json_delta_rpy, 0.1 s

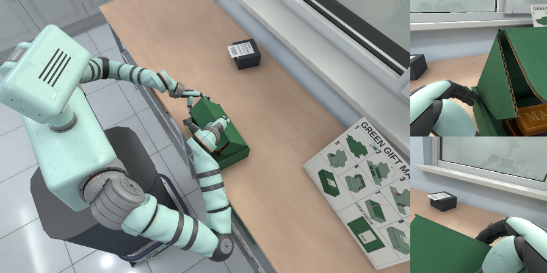R 439 -79 179, 9 57 -82, 100 -6 7, 56, tips 14 4 105, 18 71 105, 4 75 105. L 460 51 85, -3 -67 -74, -100 1 2, 81, tips 18 8 104, 19 -87 105, 3 -89 105. Base. Camera 165 -501 1021, 23 41 -88, 84 -54 -4

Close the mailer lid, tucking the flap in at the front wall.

{"right": {"position": {"x": -1.3, "y": -0.2, "z": -10.2}, "rotation": {"roll": -0.2, "pitch": -3.7, "yaw": -0.4}, "grip": 0.22, "thumb": {"thumb_x": -0.8, "thumb_y": -4.4, "thumb_z": 1.0}, "index": {"index_x": 0.1, "index_y": 2.6, "index_z": 1.1}}, "left": {"position": {"x": -0.3, "y": -0.2, "z": 0.3}}}
